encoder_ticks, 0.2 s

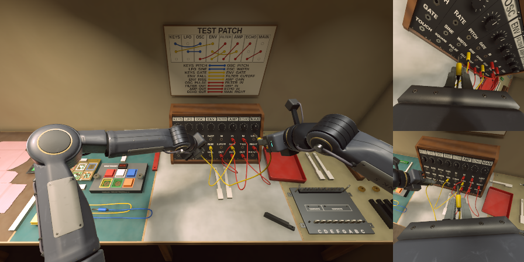R joints 84 35 113 115 117 -53 23, 466 -226 330, 64 25 -73, 36 -93 -1, 12. L joints 11 54 48 96 96 -40 108, 575 -17 157, 47 -34 -81, 38 -75 54, 12. Torso joints 545. Base. Head 0 42. Camera 56 -1 745, 74 0 -67, 0 -100 0
3003,2446,3333,3358,3379,1441,2308,12,2174,2665,2596,3139,3138,1591,3272,12,545,0,0,2048,2047,2526

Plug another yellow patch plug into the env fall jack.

2990,2433,3233,3338,3363,1429,2317,0,2126,2722,2530,3137,2977,1650,3413,0,545,0,0,2048,2045,2526
